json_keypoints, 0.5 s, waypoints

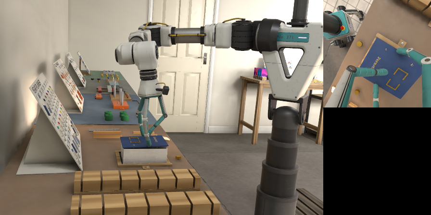R 438 -337 886, -10 10 -99, 71 -69 -14, 91, tips 0 23 184, 60 29 202, -59 29 201. Base. Camera 1400 330 1222, -82 -54 -19, -56 82 6
{"arm": {"points": [450.0, -348.9, 1004.8, 398.1, -298.7, 894.0, 477.3, -374.8, 878.1], "thumb": [0.0, 23.4, 183.9], "index": [59.9, 28.6, 201.7], "middle": [-58.9, 29.4, 201.5]}, "base": [0.0, 0.0, 0.000]}

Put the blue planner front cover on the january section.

{"arm": {"points": [446.6, -347.7, 1002.9, 400.3, -303.2, 890.7, 469.5, -369.2, 877.4], "thumb": [0.0, 23.0, 184.3], "index": [38.2, 23.2, 201.8], "middle": [-35.2, 23.8, 202.2]}, "base": [-0.3, 0.0, 0.001]}
